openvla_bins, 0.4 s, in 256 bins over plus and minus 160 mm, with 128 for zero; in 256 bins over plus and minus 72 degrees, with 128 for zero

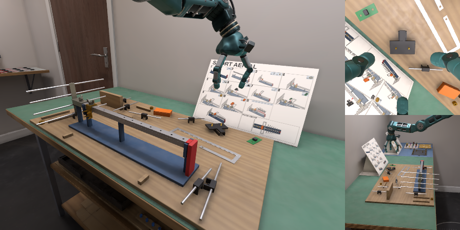R 188 -114 595, -5 92 38, -95 -16 25, 88, tips 0 -52 153, 45 26 153, -45 26 153. Base. Camera 315, 5 -92 -38

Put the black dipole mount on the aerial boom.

127 141 133 128 128 128 152 128 128 128 128 128 128 128 128 128 128 128 128
